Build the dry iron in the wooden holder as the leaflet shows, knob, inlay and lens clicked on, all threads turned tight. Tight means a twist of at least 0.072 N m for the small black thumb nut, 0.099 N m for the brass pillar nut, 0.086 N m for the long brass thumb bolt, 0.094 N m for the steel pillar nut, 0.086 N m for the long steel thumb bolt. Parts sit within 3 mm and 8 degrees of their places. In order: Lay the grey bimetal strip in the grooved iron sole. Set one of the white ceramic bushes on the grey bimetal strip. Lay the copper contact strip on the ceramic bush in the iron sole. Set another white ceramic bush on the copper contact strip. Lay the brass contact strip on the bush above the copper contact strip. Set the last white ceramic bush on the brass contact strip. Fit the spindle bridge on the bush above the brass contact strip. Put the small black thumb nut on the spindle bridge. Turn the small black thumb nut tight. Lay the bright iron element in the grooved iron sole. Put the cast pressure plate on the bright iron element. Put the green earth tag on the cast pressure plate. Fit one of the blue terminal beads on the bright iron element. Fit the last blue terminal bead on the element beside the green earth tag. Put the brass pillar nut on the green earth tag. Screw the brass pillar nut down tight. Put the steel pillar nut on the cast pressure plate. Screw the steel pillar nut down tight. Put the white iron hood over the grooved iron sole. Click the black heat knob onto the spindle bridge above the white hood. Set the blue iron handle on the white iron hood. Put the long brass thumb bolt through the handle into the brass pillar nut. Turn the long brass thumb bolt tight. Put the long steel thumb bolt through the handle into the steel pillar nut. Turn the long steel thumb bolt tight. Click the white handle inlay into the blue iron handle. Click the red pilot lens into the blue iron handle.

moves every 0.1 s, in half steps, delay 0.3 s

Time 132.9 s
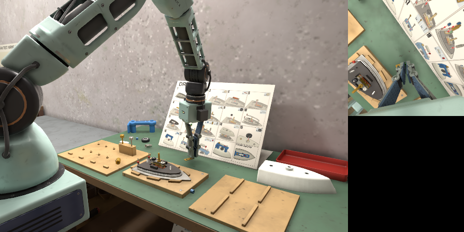C514 R513582452495600508586500552005e487457383

R395482470498466500500
R401486470498468500500
R424500477498474502500
R447512484498482502500
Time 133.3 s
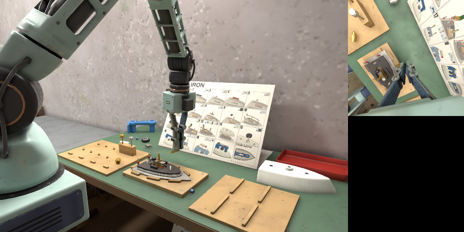C514 R497572447495600506576499565005e478447378

R475516493
R492516499500498502500
R498510500
R500504500
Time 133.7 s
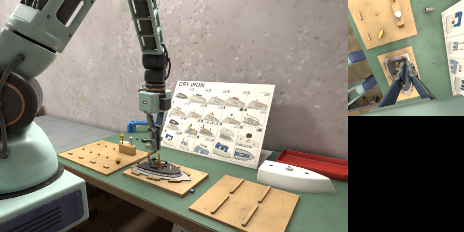C514 R480572442495600504561500579005e471442376

hold
hold
hold
hold
